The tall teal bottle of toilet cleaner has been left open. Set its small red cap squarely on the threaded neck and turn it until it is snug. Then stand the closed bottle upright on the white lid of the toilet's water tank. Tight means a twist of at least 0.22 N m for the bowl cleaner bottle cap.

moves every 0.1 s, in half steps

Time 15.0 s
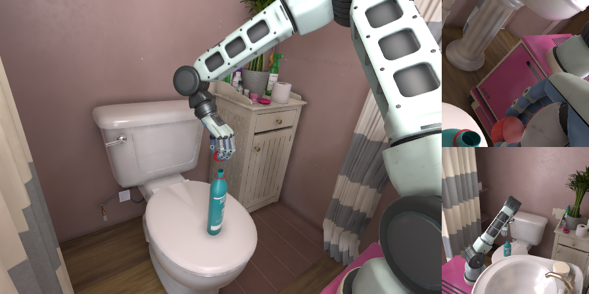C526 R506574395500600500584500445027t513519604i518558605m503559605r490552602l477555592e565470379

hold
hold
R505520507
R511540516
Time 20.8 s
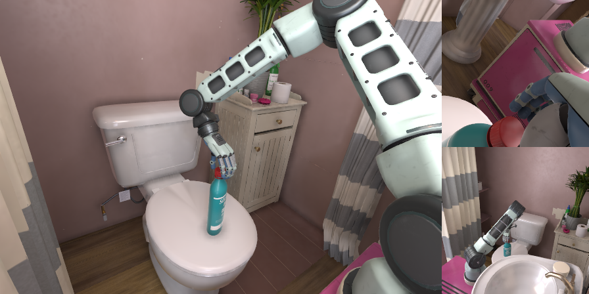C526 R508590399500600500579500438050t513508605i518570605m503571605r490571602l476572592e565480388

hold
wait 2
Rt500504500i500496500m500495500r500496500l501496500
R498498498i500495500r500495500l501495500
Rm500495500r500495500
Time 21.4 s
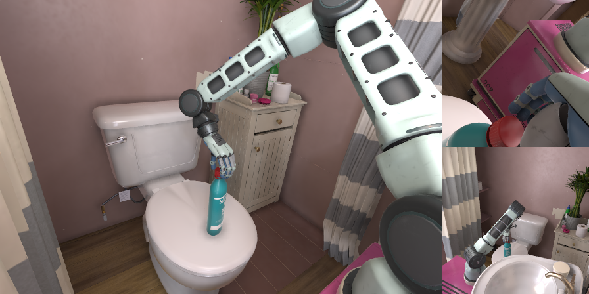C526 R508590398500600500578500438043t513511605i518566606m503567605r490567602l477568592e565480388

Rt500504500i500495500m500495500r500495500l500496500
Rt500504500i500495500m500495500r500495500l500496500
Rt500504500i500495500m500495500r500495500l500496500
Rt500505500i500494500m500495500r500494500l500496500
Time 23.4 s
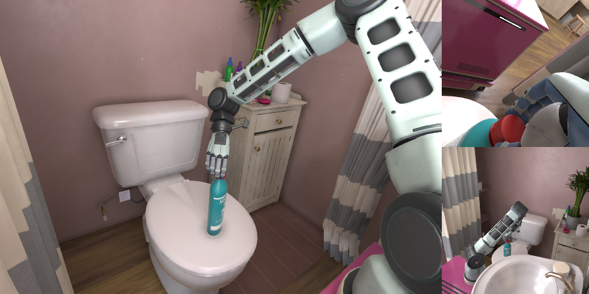C526 R508591398500600501483501401026t512519605i517557606m503557605r490551602l477552592e577478387

R503514496500604500500
R501512496500604500500
R501512496500604500500
R501514496500604500500
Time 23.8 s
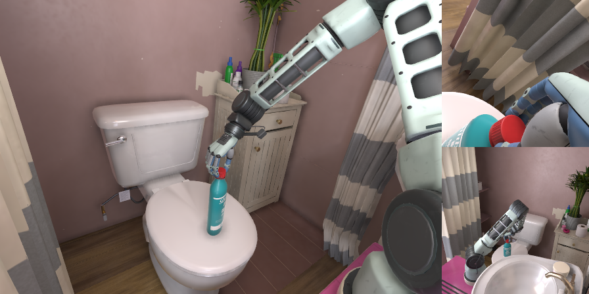C526 R508591398500600500419500442026t511519605i517557606m503557605r490551602l477552592e588470381

R501514496502602500500
R503512496502592500500
R503512496500576500500t504522494i500488497m500494499
R503506496500544500500t504507499i500496499m500497499
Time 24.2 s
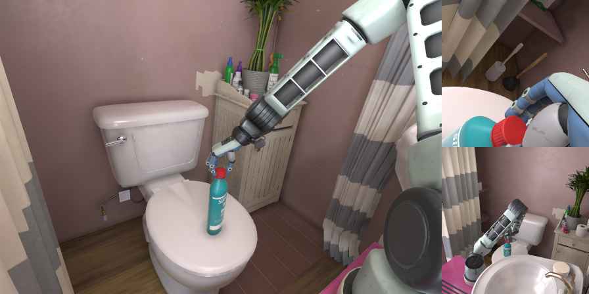C526 R507591398500600500400500495025t507519604i518556606m503558605r490551602l477552592e596465374

R503500496t504499500i499501500m500500499r500501500l500501500
R502500498t504498500i499503500m500501499r500502500l500502500
Rt503497500i499504500m500503500r500504500l500504500
Rt502496500i500504500m500504500r500505500l500505500
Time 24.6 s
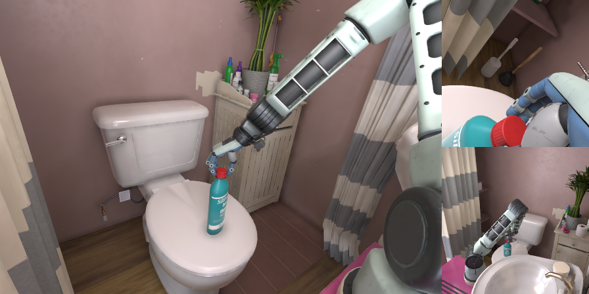C526 R508591398500600500400500502032t511516604i517560606m503561605r490554602l477555592e597465374

Rt502493500i500508500m500509501r500511500l499514500
Rt501496500l500511500
Ri500504499m500503500r500509500l500509500
Rt501501500i500501500
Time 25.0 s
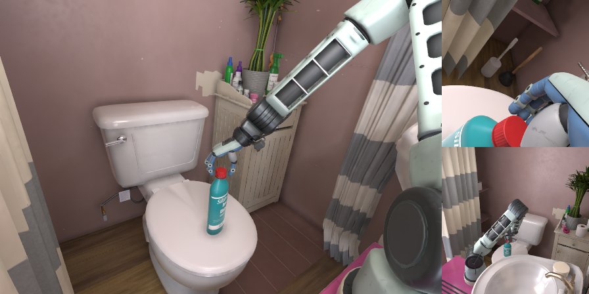C526 R508591398500600500400500502043t512511604i517566605m503568605r490565603l477568592e597465374

R498496498500494500500t501497500i500504500m500502500r500507500l500505500
R500496500493464507500m500503500l500505500e503516517
R501494504487430516500e513542541
R505494507484414522500e512560557
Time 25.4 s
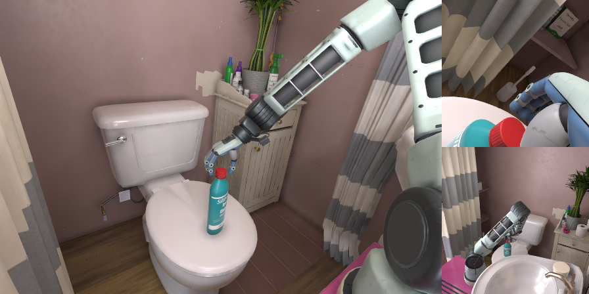C526 R508591398493600493406491467049t513508604i517570606m503570605r490571603l476573592e598469378

R505494505484414520500
R503494505484412520500
R503494507484412520500
R501496506484412520500
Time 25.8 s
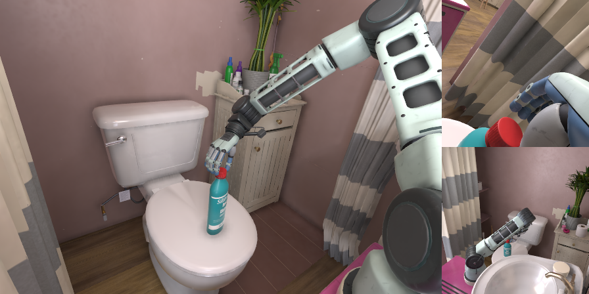C526 R509590399489596475448473419049t513508604i517570606m503570605r490571602l476573592e596484391

R501496506485416518500
R501496504490450510500
R500498500495482503500
hold
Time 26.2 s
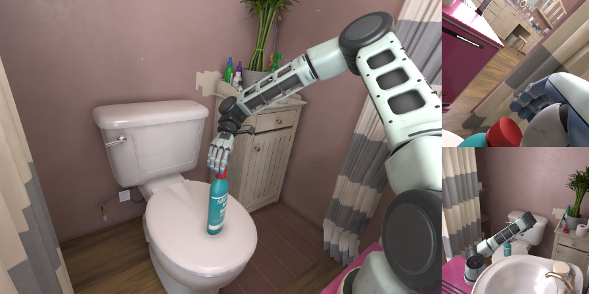C526 R509590399492594467477466409049t513508604i517570605m503570605r490571602l476573592e591495399

hold
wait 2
Rt500503500r500496500l500495500
R502498498t500511500i500495500m500497500r500494500l500494500
Rt500504500i500497500r500497500l500499499
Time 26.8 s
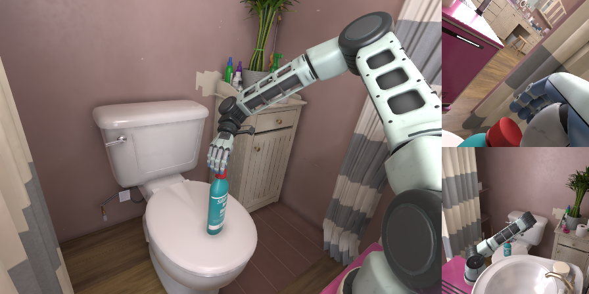C526 R509590399492594467477466409042t513514604i517568606m503569605r490567603l477568592e591495399

Rt500510500i500490500m500489500r500491500l500494499
Rt500503500i500489500m500489500r500494500l500491500
Rt500503500i500494500m500495500r500494500l500495500
Ri500497500m500498500r500495500l500495500
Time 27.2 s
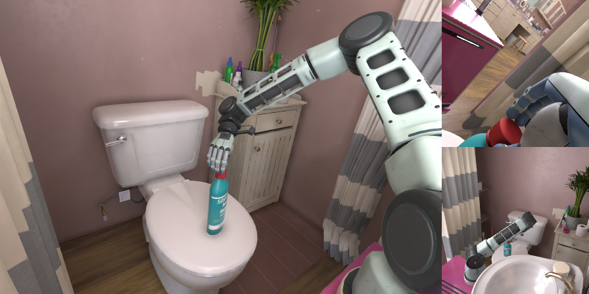C526 R509590399492594467477466409030t513517605i517560606m503560605r490560603l476561592e591494399

Rt500507499i500497499r500495500l500496500
R498504498t500508499i500496499m500498500r500495500l500495500
R498512498t500508499i500495499m500497499l500496500
R500516498r500498500
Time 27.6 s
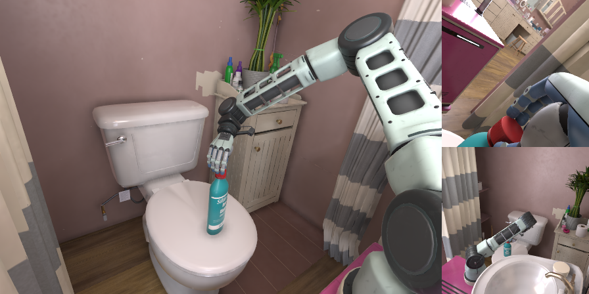C526 R509590399492594467477466409029t513519604i518561606m503561605r490554603l476556592e590495399

R502520500i500494499m501495499
R500518500t500507499i500492499
R502512500t501508498i500491498m501493498
Rt501509498i499490498
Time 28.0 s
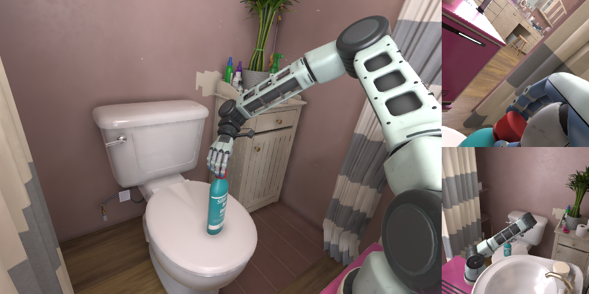C526 R509592400492594467477466409029t513521604i518561606m503562606r490554603l476555592e590497400

hold
R502510502500498500500t500511498i499489498m500491498
R503514505
R505516505t500513497i499488497
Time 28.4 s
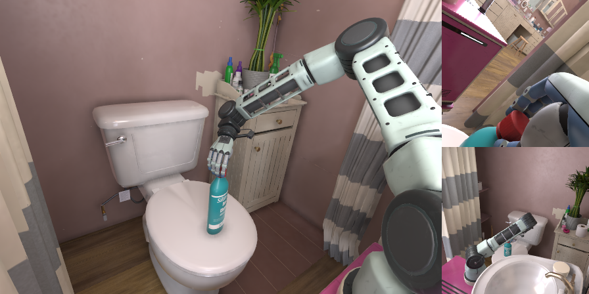C526 R509593401492594467478466409026t513521604i518559605m503561605r490554603l476555592e590498400

R503512505t500514497m501491498l501499500
Rt501515496i499488497r500497499
hold
Rt501516496i500486497m501489497r500496499
Rt501517495m501488496
Rt501518494i499485496
R502508498t501519494i499485496r501499499
R502506498t501520493i499484495m501487496
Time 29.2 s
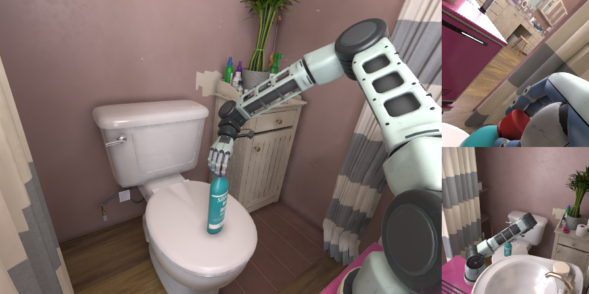C526 R510594401492594467478466409025t514523604i518559606m503562605r489552602l477555592e590498401

R501502496t501521493
R499500492t501523492i498483495r500497499
R500500490
R500498490t501525490m501487496
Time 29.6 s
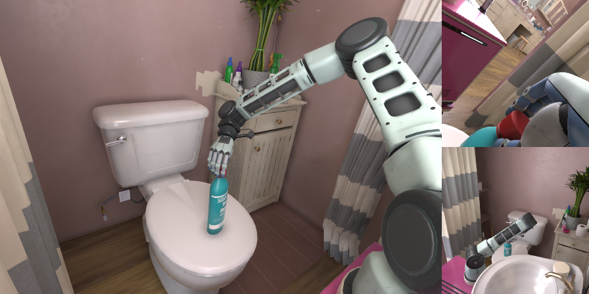C526 R509593400492594467477466409025t513522604i518558605m503561605r489552602l477555592e590497400

R498496489m501488496
R498494489t501518495i499489497m501492498r500499500
R497492491t500506498i500496499m500498499r501500500
R499490496t500499500i500501500m500501500r500501500l500501500
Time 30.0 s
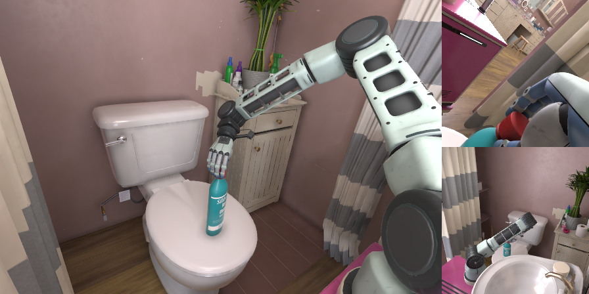C526 R509593399492594467477466409027t513520604i518558605m503561605r490552602l477555592e590497400

R500484498t500499500i500503500m500502500r500502500l500502500
R500480500t500499500i500504500m500504500r500504500l500504500
R500484500t500499500i500504500m500504500r500504500l500505500
Rt500490500i500510500m500511500r500515500l500515500
